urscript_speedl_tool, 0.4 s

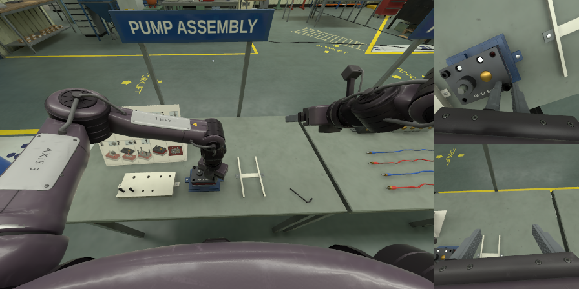R 279 312 357, -8 71 70, 99 0 12, 92. L -17 593 280, 0 100 -1, 90 0 -43, 18. Base. Camera 678, 0 78 62, 100 0 0

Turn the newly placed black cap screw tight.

speedl(in_tool([0.000, 0.000, 0.000, 0.00, 0.00, 0.00]), a=5) # right
rq_move(42) # right
speedl(in_tool([0.001, 0.001, 0.000, -0.01, 0.00, -2.09]), a=5) # left
rq_move(214) # left
set_base([0.000, 0.000, 0.000])
